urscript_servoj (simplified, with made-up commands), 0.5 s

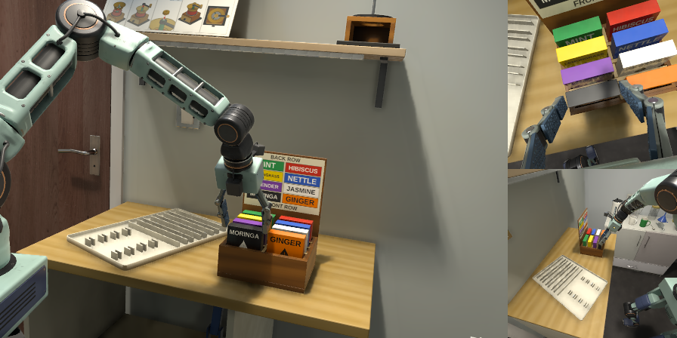R joints 16 41 -59 105 -106 -56 -96, 393 -447 147, 44 -13 -89, -25 -97 1, 90. Torso joints 374. Base. Camera -654 -468 503, 98 1 -21, 3 -100 8
servoj([0.2851, 0.7228, -1.0330, 1.8316, -1.8517, -0.9839, -1.6752])
rq_move(89)
set_torso([0.374])
set_base([0.000, 0.000, 0.0000])

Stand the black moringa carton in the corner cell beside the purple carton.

servoj([0.2142, 0.6210, -1.1569, 1.7961, -1.9937, -1.0726, -1.5621])
